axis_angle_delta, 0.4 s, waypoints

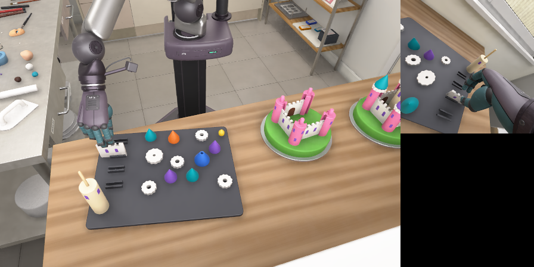R 620 -261 97, 0 0 -100, 100 -4 0, 15, tips 15 32 124, 23 62 125, 7 62 125, -9 40 66, -22 39 60. Camera 1131 -51 678, -65 5 -76, 9 100 -1

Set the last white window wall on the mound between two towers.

position: 0.0 -0.1 -4.0; rotation: -0.38 -0.37 0.85 0.1; gripper: 1.5; thumb: 0.0 0.0 0.0; index: 0.0 0.0 0.0; middle: 0.0 0.0 0.0; ring: 0.0 0.0 0.0; little: 0.0 0.0 0.0
